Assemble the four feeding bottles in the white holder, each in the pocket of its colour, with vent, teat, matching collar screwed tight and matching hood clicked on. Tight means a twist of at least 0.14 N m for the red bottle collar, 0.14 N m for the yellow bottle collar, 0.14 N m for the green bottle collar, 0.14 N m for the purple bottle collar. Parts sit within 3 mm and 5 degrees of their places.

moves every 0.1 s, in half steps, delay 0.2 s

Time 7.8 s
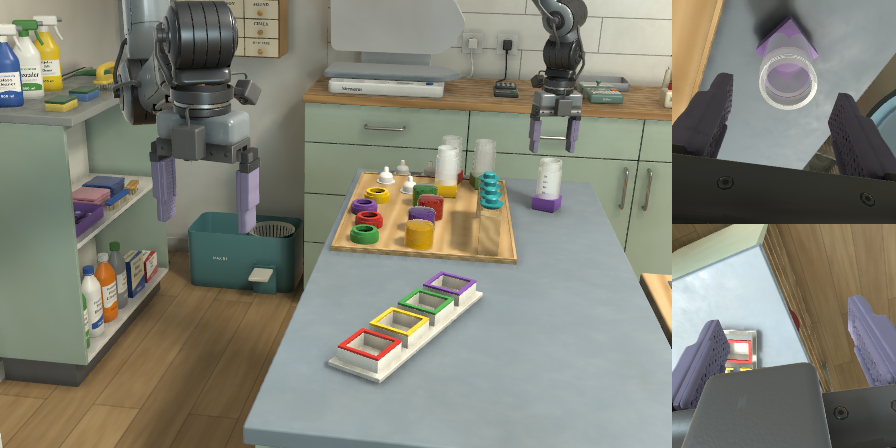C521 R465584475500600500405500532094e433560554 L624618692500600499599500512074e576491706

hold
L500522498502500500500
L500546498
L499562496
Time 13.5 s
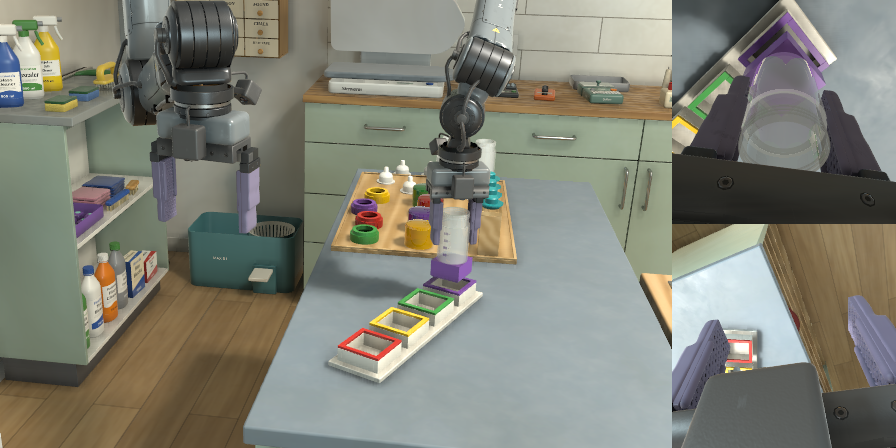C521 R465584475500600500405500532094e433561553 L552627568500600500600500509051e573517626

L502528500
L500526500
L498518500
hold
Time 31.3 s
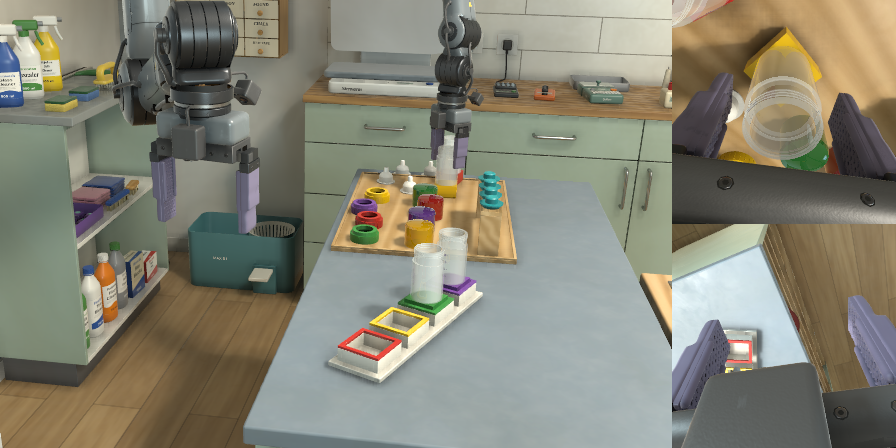C521 R465584475500600500405500532094e433561553 L568633708500600500550500413074e564488721

L498502500
hold
L500500500500500500468
hold
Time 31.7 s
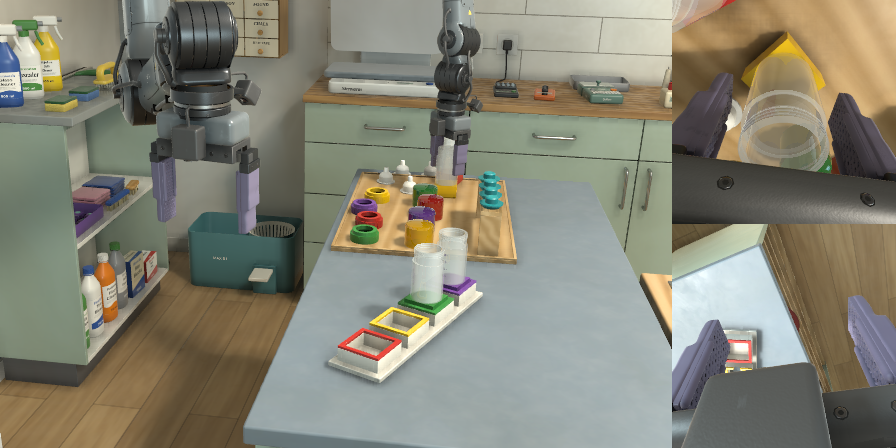C521 R465584475500600500405500532094e433561554 L568634708500600500550500413074e564490721

hold
hold
hold
hold
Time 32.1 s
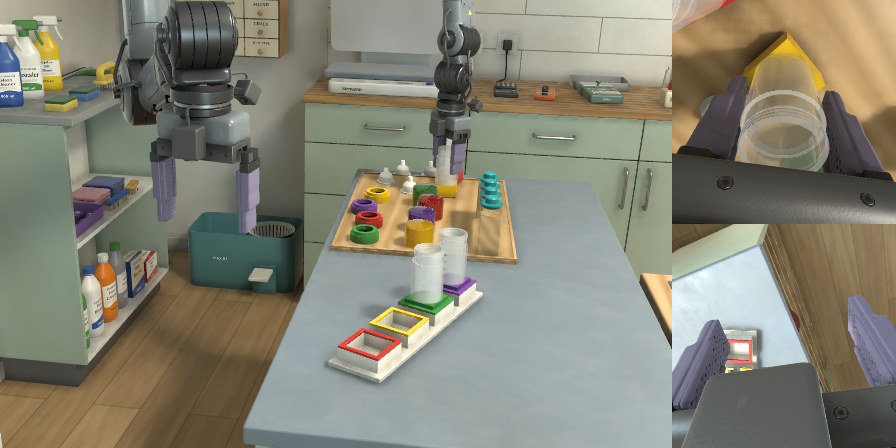C521 R465584475500600500405500532094e433561553 L568634708500600500550500413051e564490721

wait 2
L500474500
L498448496
L494430485
L489426463500502500500
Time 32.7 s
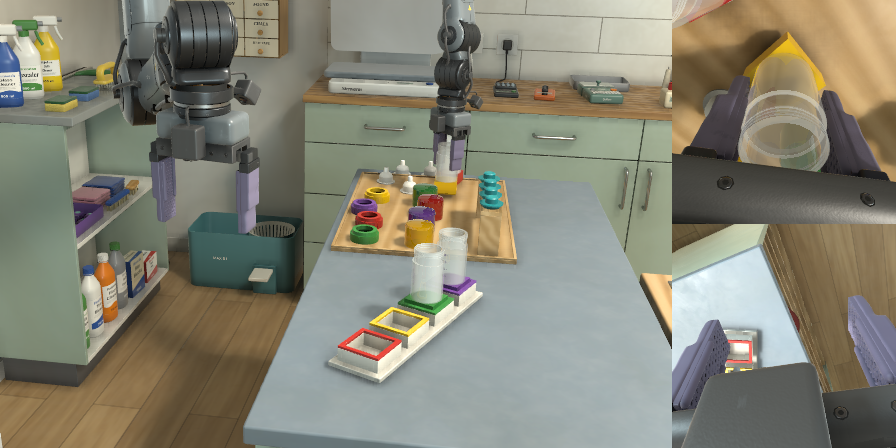C521 R465584475500600500405500532094e433561553 L568628708500600500550500413051e561485724

L479446434500506500500
L470470411500508500500
L465484400500508500500
L465488400500508500500
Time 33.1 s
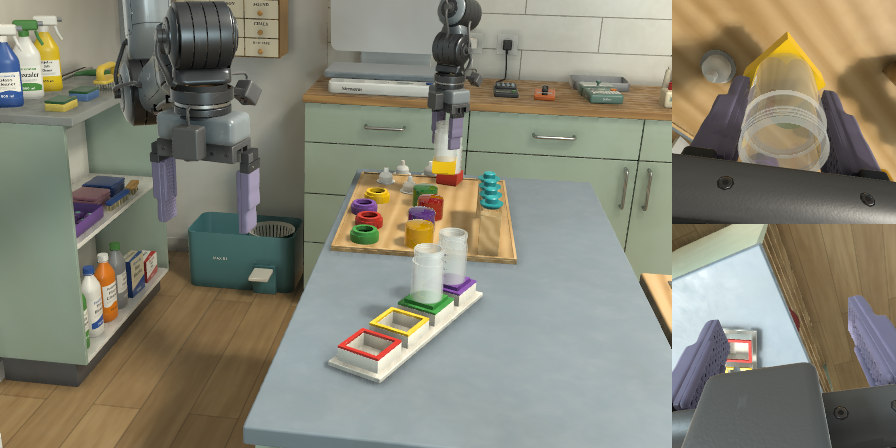C521 R465584475500600500405500532094e433561554 L563616694501600500546500411051e558479727

L467488399498508500500
L467488399498508502500
L467490401500510502500
L467490401500510500500
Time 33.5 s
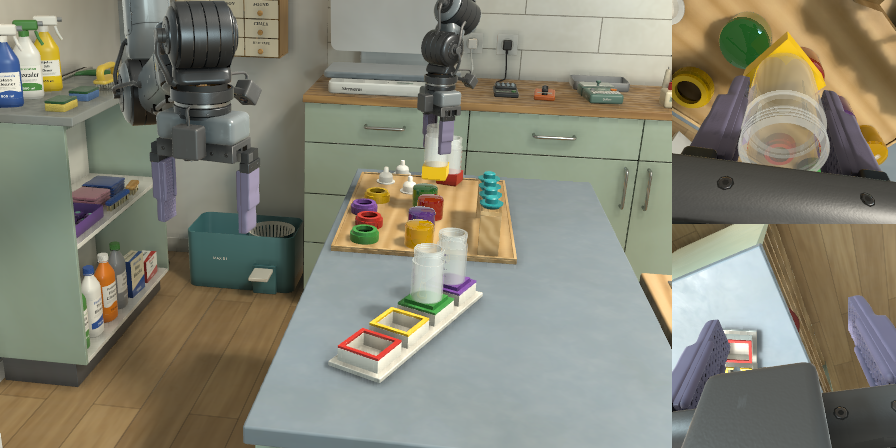C521 R465584475500600500405500532094e433561553 L555614672500600500541500409051e564486721

L465488402500508500500
L465488402500508500500e548552419
L467488401500510500500
L467488401500510500500
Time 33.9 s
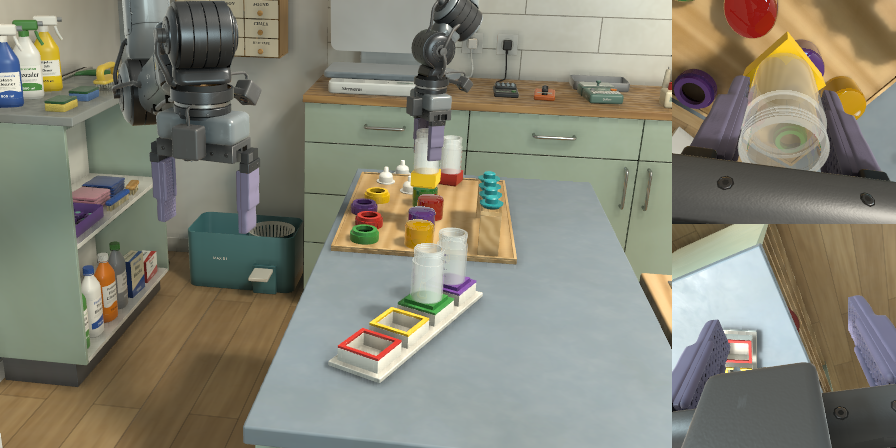C521 R465584475500600500405500532094e433561553 L548611650500600500534500406051e574497707

L465490402500508500500
L465490402500508500500
L467488401502508500500
L465488402502508500500e511536369
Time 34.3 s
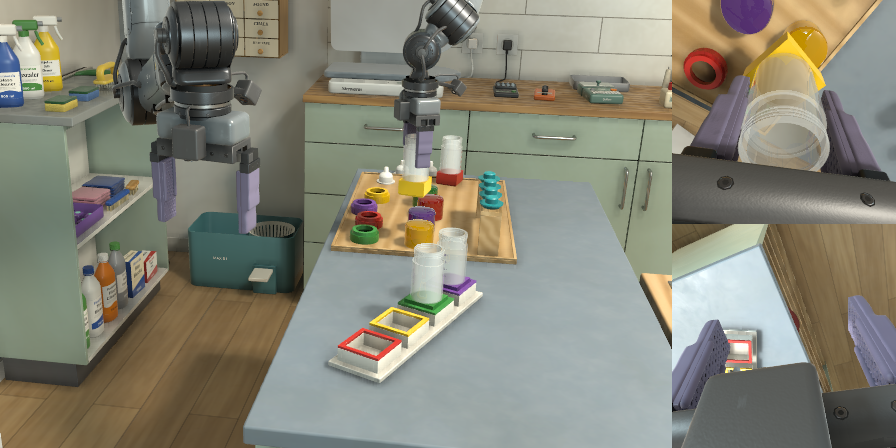C521 R465584475500600500405500532094e433561554 L540609628500600500528500404051e581509683

L465488400500510500500e505520370
L465488402500510500500e503498365
L465488402500508502500e500474357
L467488401500508500500e492462358
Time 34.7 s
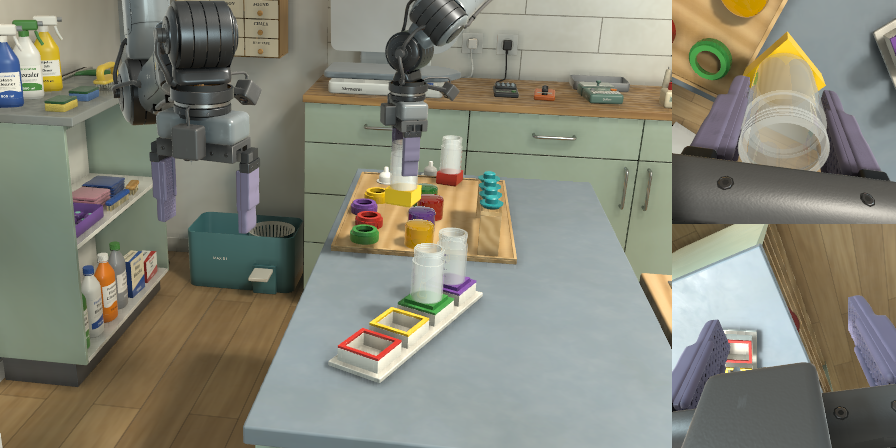C521 R465584475500600500405500532094e433560554 L532606606500600500521500402051e583514654

L467488401500510500500e478472378
L465488402500510500500e468476391
L465488404500508500500e463474400
L470488407500508500500e461480416
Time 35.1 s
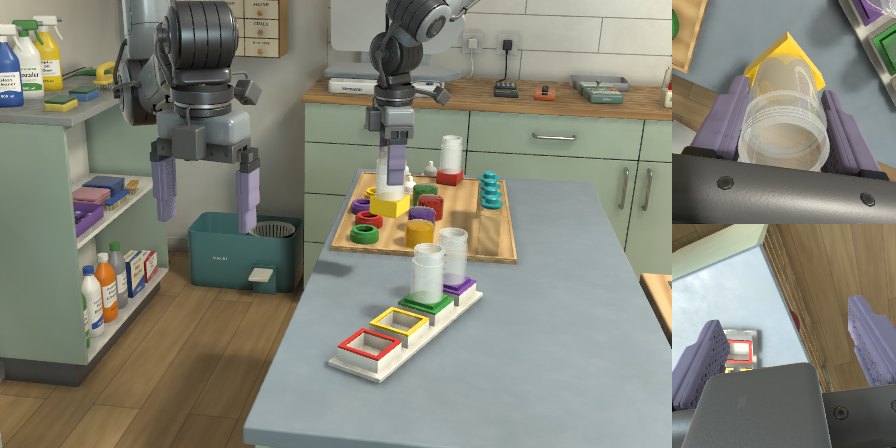C521 R465584475500600500405500532094e433561553 L525604583500600501514500401051e578507625

L474490425500506500500e464490438
L481494446498504500500e473496459
L490496473
L497498492
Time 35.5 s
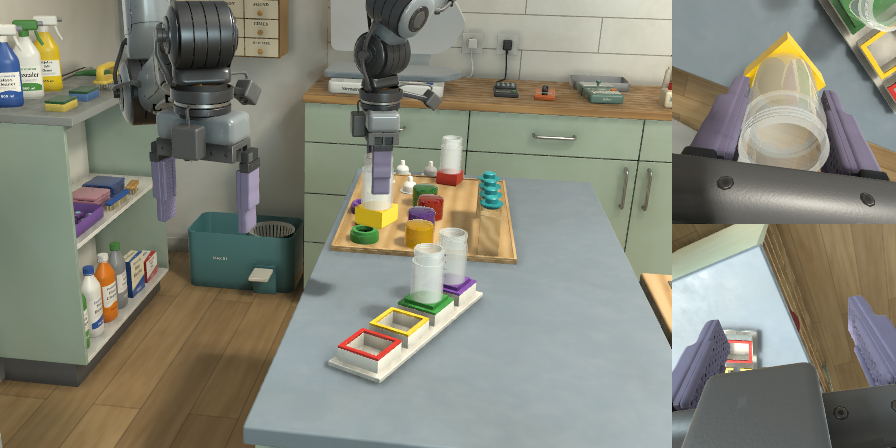C521 R464584475500600500405500532094e433561553 L519602566500600500509500400051e570504610

hold
hold
B501500500
B507495500
B519486500
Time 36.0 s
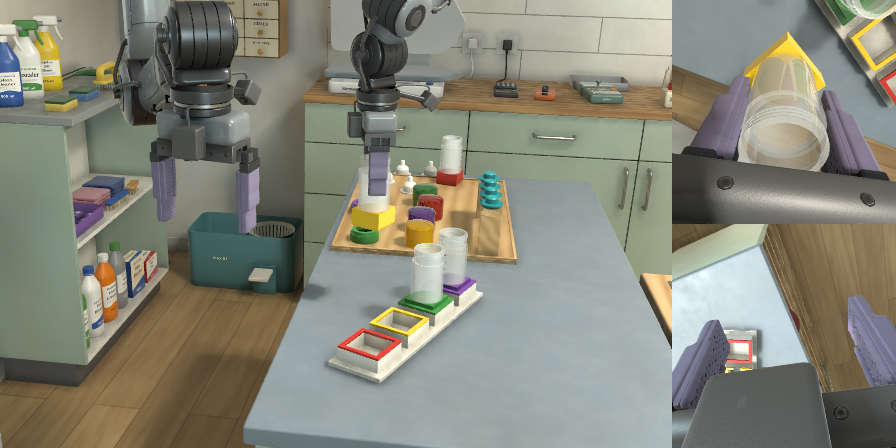C521 R465584475500600500405500532094e433561553 L519601565500600500509500400051e570504609

L501498494500502500500 B531477500
B539471500
B543469500
B541470500
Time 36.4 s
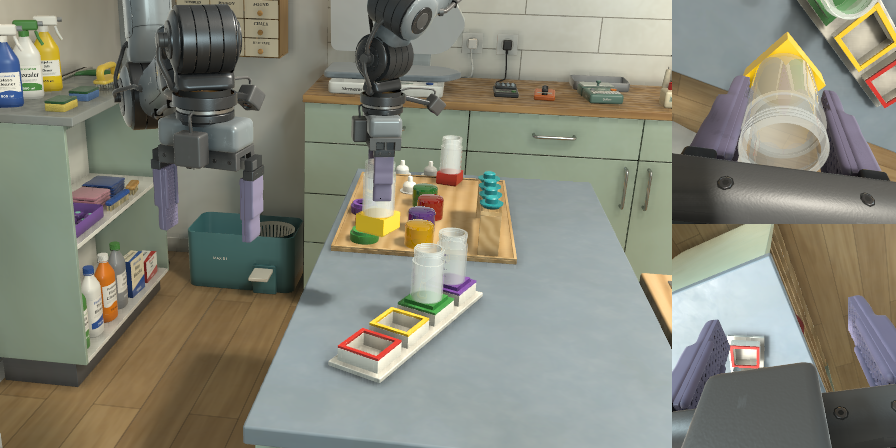C521 R468584463500600500405500532094e437561539 L522601554500600500508500400051e573504595

B535474501
B526481501
B513491500
hold
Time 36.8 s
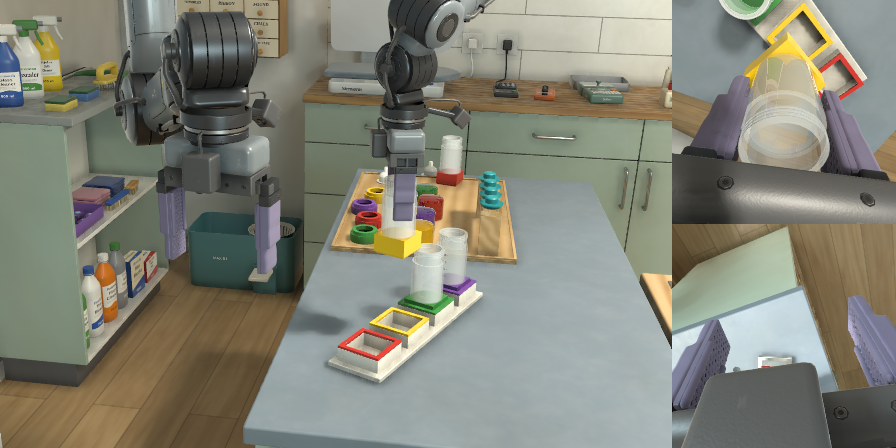C521 R474584442500600500405500531094e443561520 L528601533500600500508500400051e579504576

hold
hold
hold
hold
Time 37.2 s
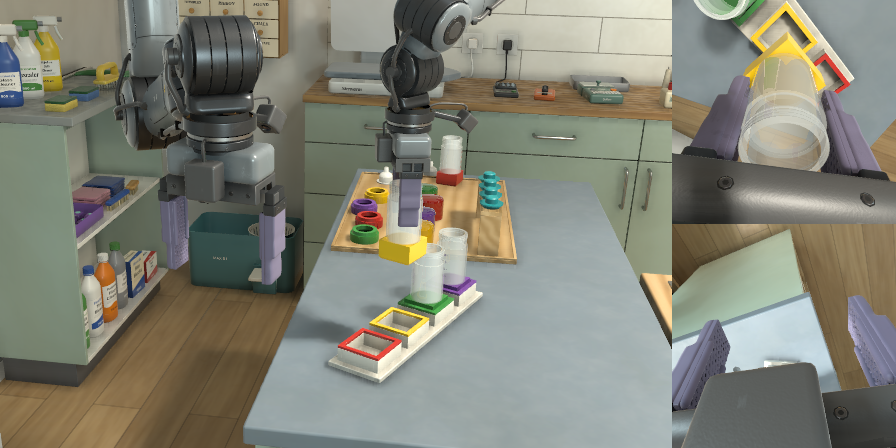C521 R474584441500600500405500531094e443561519 L528601531500600500508500400051e579504575

L500502500
L502520500500498500500
L502540500
L500554500500498500500
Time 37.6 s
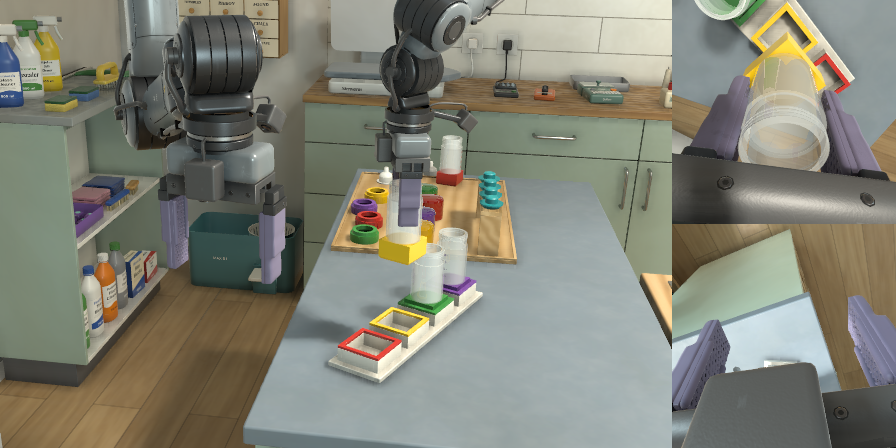C521 R474584440500600500405500531094e443561519 L528602531500600500509500400051e579505575

L500562498
L500566500
L500564500
L500558500
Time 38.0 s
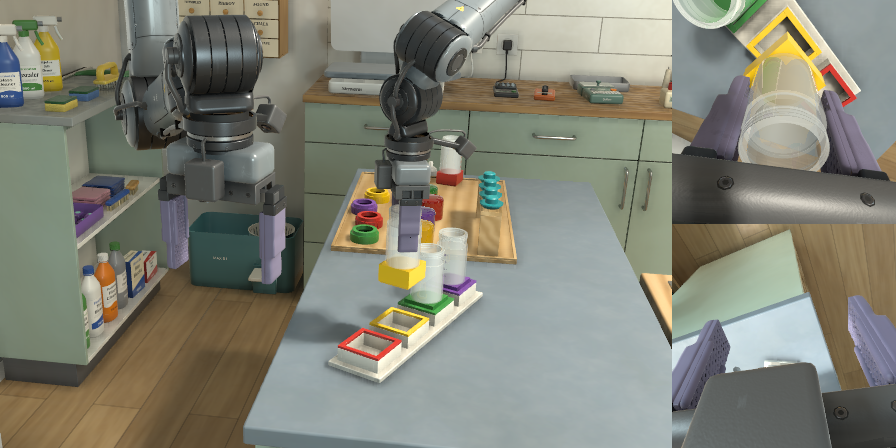C521 R474584440500600500405500531094e443561519 L528615531500600500510500400051e575513576

L500552500
L500542500
L500532500
L500528500
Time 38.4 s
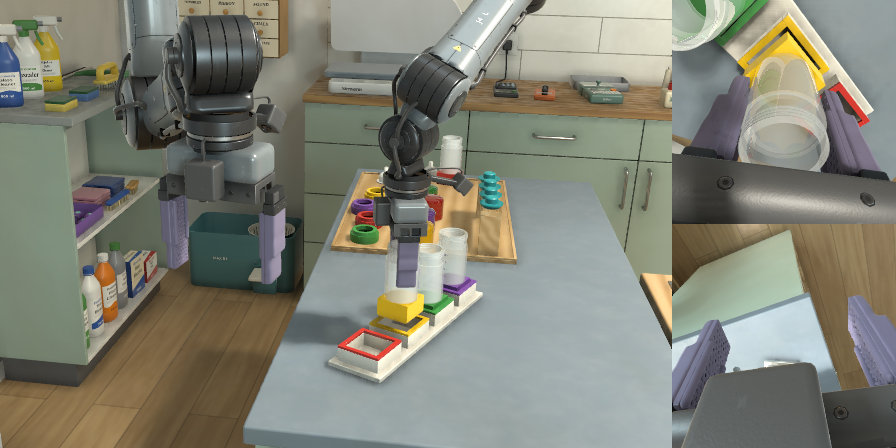C521 R474584440500600500405500531094e443561519 L529628531500600500510500400051e571519576

L500524500
L500514500
L500504500
hold
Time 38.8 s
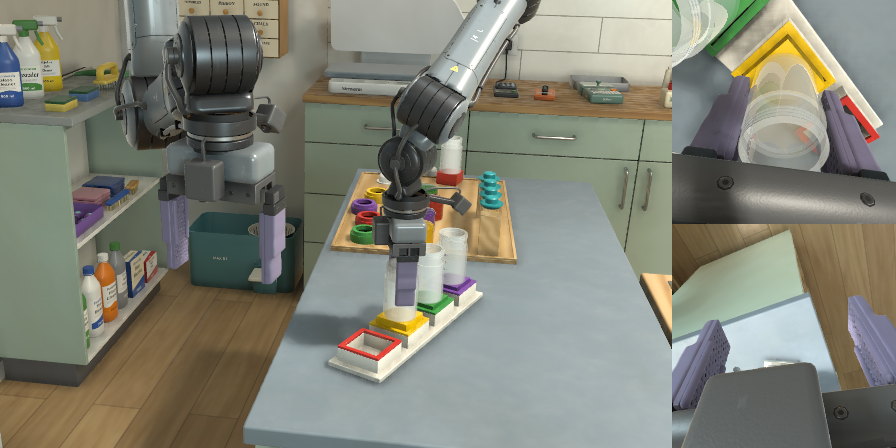C521 R474584440500600500405500531094e443561519 L528634531500600500510500400051e569522576

hold
L500500500500500500517
hold
hold
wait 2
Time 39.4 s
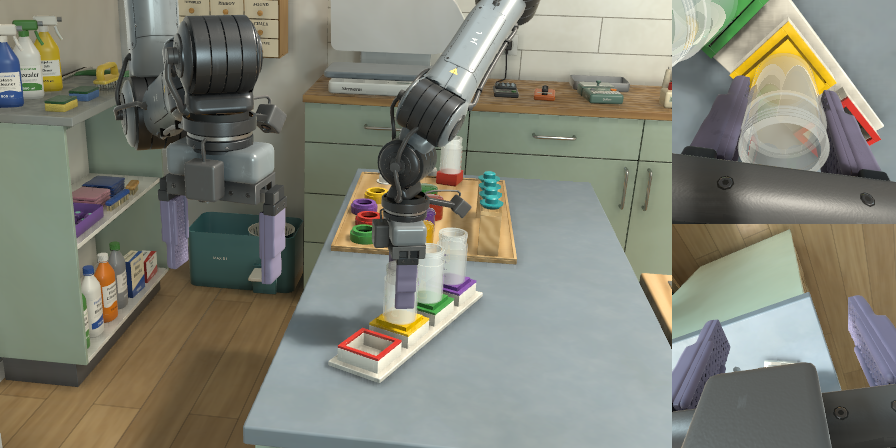C521 R474584440500600500405500531094e443561519 L528634531500600500510500400051e569522576

hold
hold
hold
L500476500e512482496
L500448500e524468497
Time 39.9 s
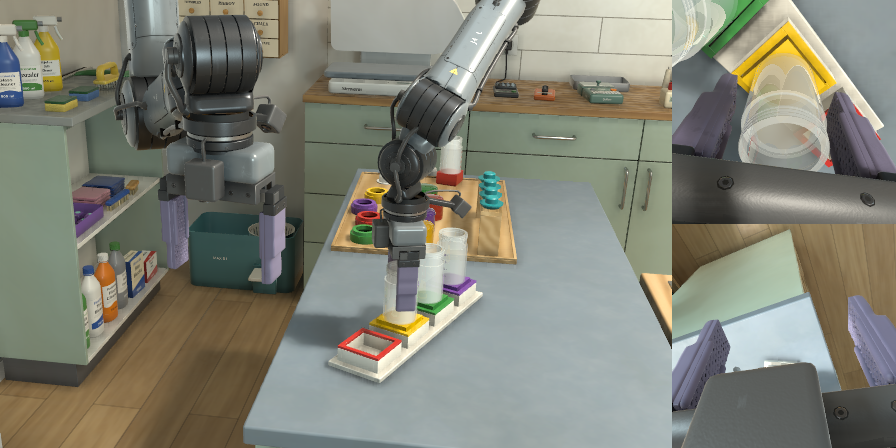C521 R474584440500600500405500531094e443561519 L528634531500600500510500400068e569522576

L502422500e530458500
L503410508500500500506e535454506
L509430539
L515462573
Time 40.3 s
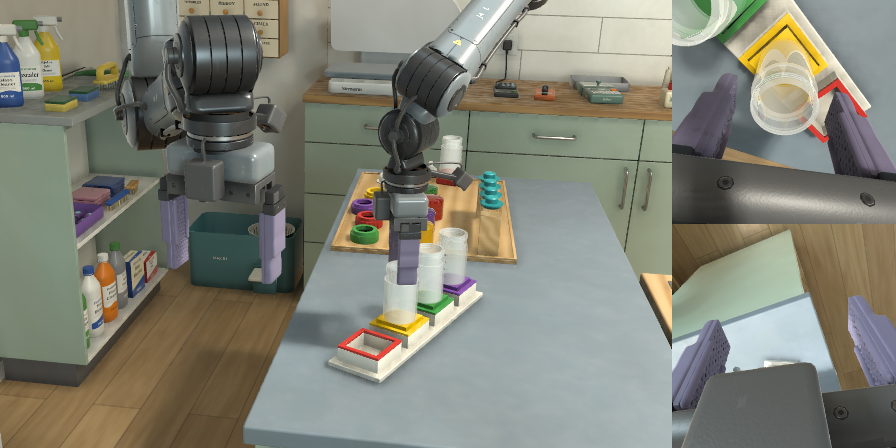C521 R474584440500600500405500531094e443561519 L529618532500600500510500400068e575513576

L520484594
L523496602
L523500604
L521502604e539490582
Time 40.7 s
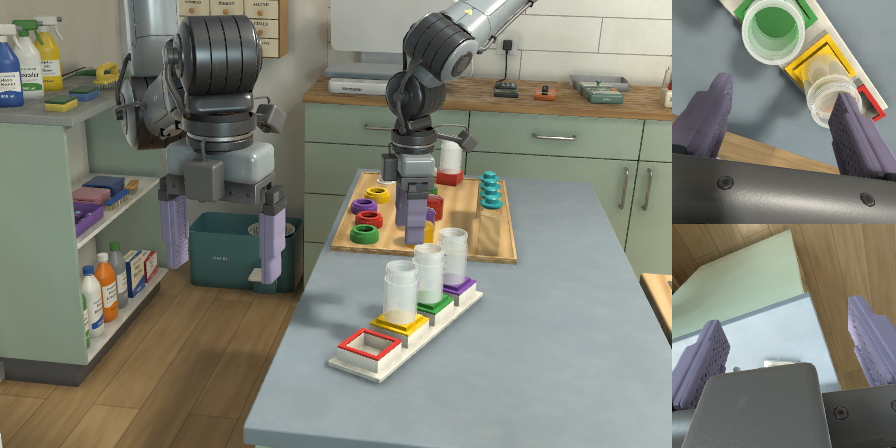C521 R474584440500600500405500531094e443561519 L533613551501600500510500400074e586510590

L523502604e535486584
L523500604e530486593
L523500604e525484602
L521500604e518490623
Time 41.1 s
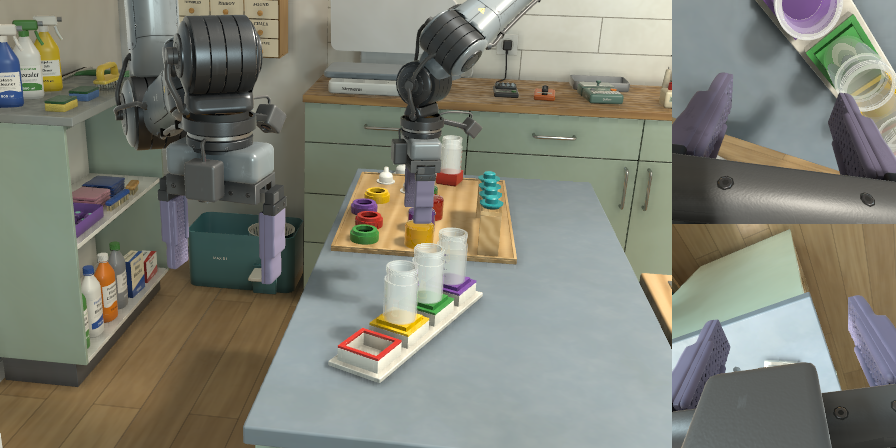C521 R474584440500600500405500531094e443561519 L538613574500600500510500400074e594508610

L521502604e502498643
L521502604e488494657
L523500604e476478654
L523500604e461466652
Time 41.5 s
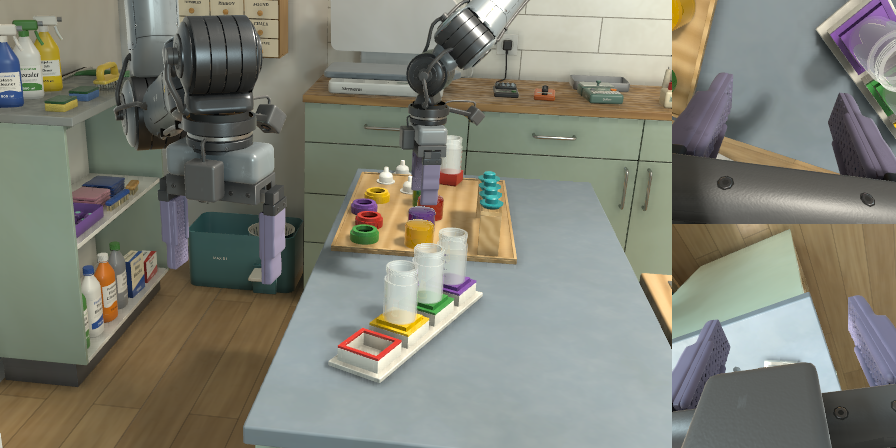C521 R474584440500600500405500531094e443561519 L543613597500600500510500400074e594506641

L523502604e448458646
L523502604e439450633
L523500602e436444613
L525500604500500500500
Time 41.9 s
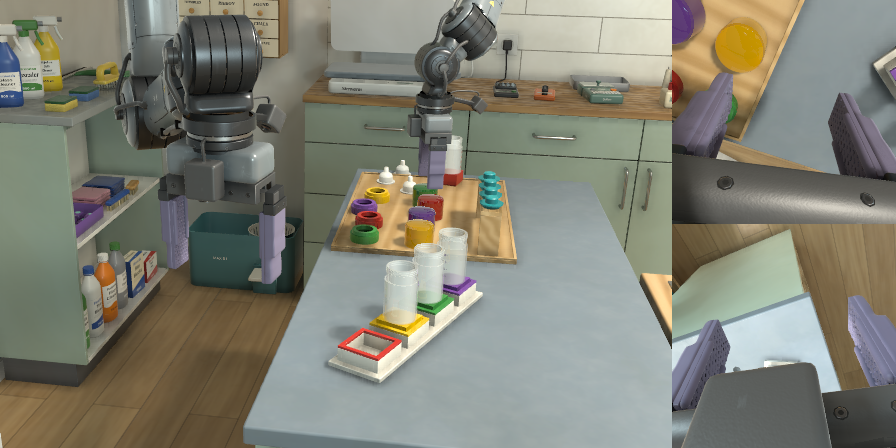C521 R474584440500600500405500531094e443560519 L548613620500600500510500401074e584497672

L523502604
L523500604
L521500604
L523500604
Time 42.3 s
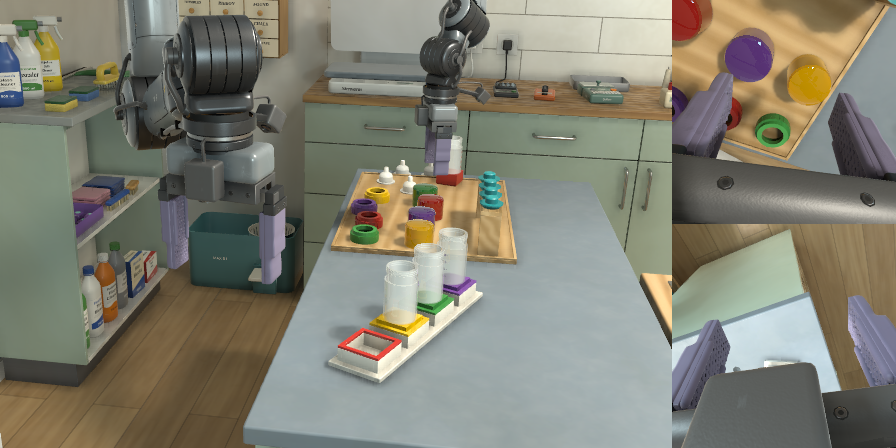C521 R474584440500600500405500531094e443561519 L554613644500600500510500401074e570483690

L523500602
L523500602
L521502602
L523502602
